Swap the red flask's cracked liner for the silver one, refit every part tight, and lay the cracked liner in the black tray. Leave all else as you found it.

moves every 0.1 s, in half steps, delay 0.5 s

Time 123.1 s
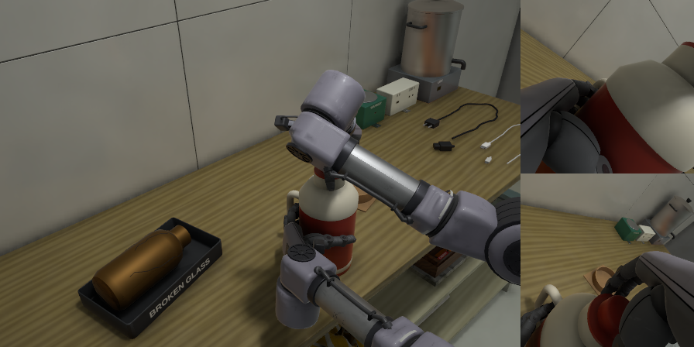C534 R527618429500600500523500597060t504508623i524582625m505584625r488543556l472540551e582602361 L528649428572517568569500427096t514517621i527384616m505385622r483385617l459394601e555616314

R561448521500482500500t501491499i500505500 L467498468498500501500t500499500i500499499r500501501l500499499
R578452526500478500500t501493499i500504499m500504500 L463494463497498503500m500501500r500502502l500501501
R583456529500476500500 L456490457495496505500
R570462524500480500500 L451488451494496507500
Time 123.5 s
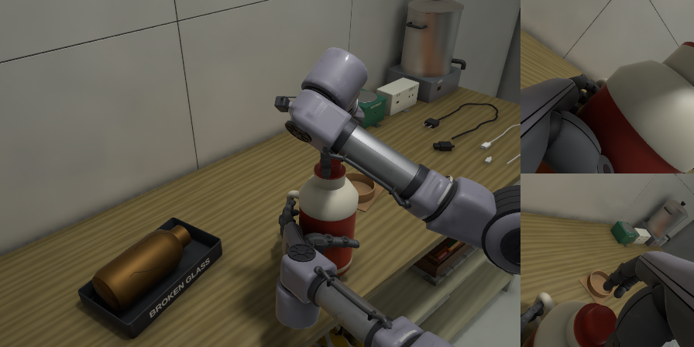C534 R528609429500600500524500597083t513499624i525597625m505597625r489541563l473538557e581598362 L527650427571517568569500427096t515533611i529369606m505375613r482373608l457382591e555616314

R551472518500486500500 L447484450492496508500i500501501
R528484510499492498500 L451486453492496508500i500502502
R512494503499496498500 L463488463494496507500i500502502
L475494477496496505500i500503502
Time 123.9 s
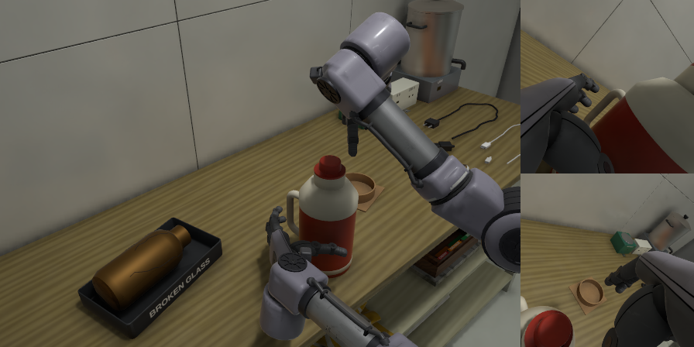C534 R542598434499600500509500600096t515488623i526602625m505606625r489540566l473538559e584602367 L519649419570520568570500428096t515532611i529368604m505375613r482374609l456381589e555622309

L489496489i500503502
Li500503503
Li500502503
Li500503503
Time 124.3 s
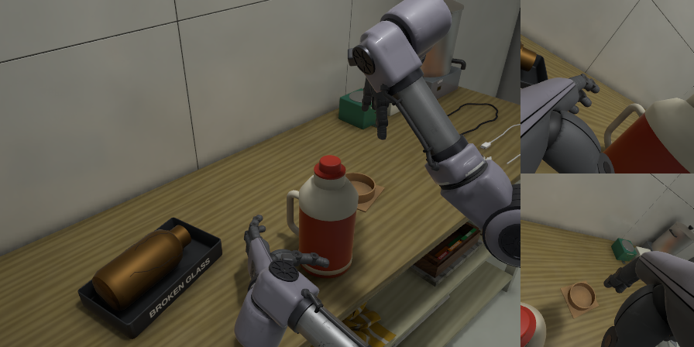C534 R550594437500600500502500600096t515487623i525601626m505606625r489540566l473538559e587603371 L510646411567527569572500430096t515532611i529369606m505375613r482374609l456381589e554625305

hold
Li500502502
Li500501501
hold
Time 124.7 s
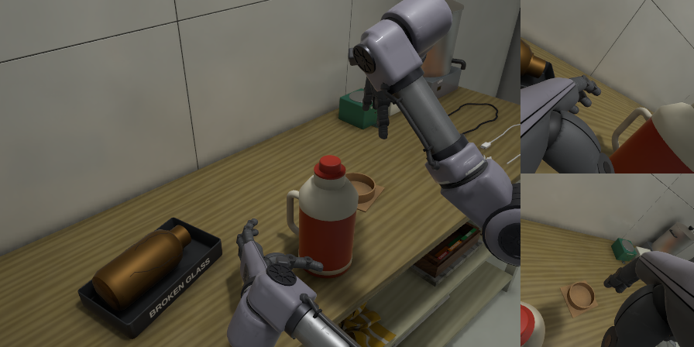C534 R550594437500600500502500600096t515487623i525601626m505606625r489540566l473538559e587603371 L508646409566529570573500431096t515532611i528373609m505375613r482374609l456381589e554627303

hold
hold
hold
hold
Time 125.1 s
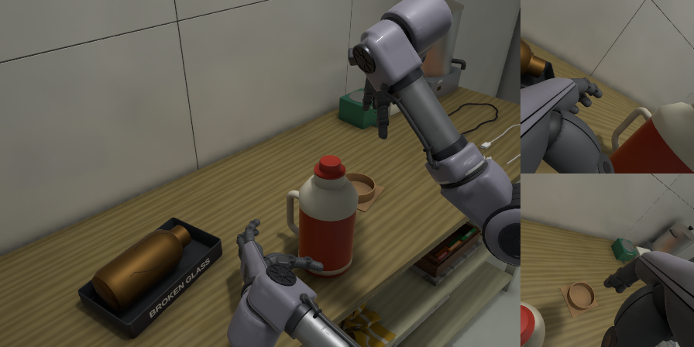C534 R550594437500600500502500600096t515487623i525601626m505606625r489540566l473538559e587603371 L508646409566529570573500431096t515532611i528375611m505375613r482374609l456381589e554627303

hold
hold
hold
hold
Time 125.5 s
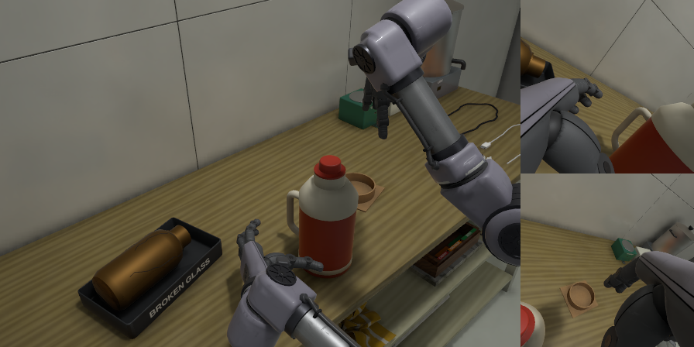C534 R550594437500600500502500600096t515487623i525601626m505606625r489540566l473538559e587603371 L508646409566529570573500431096t515532611i528375612m505375613r482374609l456381589e554627303

done
